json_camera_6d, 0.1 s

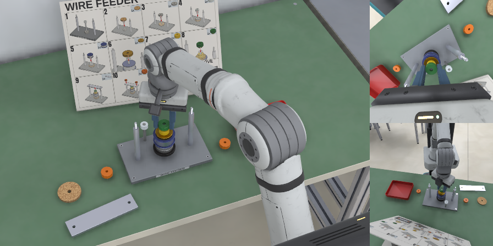R -51 0 1473, -2 64 76, -99 -9 5, 28. Camera 2099, 2 -65 -76
{"arm": {"position": [-0.051, 0.000, 1.473], "rotation": [-0.101, 0.759, -0.643, -0.995, -0.089, 0.052], "gripper": 0.028}}

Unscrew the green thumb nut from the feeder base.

{"arm": {"position": [-0.052, -0.002, 1.471], "rotation": [0.312, 0.727, -0.612, -0.950, 0.228, -0.213], "gripper": 0.018}}
